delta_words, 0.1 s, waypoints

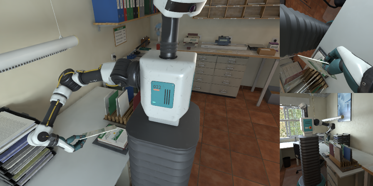R -338 648 614, 60 18 78, 34 82 -46, 0, tips 16 39 124, 21 52 125, 4 51 124, -12 50 121, -27 55 108. Base. Camera 864, -2 51 86, 100 4 0

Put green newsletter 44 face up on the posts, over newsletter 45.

R right 12 down 40 away 65 tipaway 13 cw 17 tipleft 1 open 1t499531484i498480490m501492495r500497499l500501500 B500500500
